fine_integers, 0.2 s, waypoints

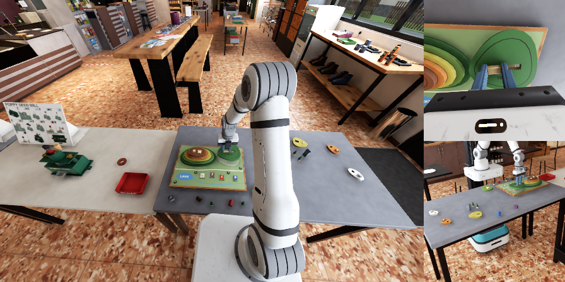R 538 117 77, 1 0 -100, 14 -99 0, 26. Base. Camera 2 157 746, 67 6 -74, 9 -100 0
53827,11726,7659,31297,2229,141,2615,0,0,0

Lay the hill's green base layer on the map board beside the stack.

52344,11837,6434,31425,586,131,1482,-4,0,1
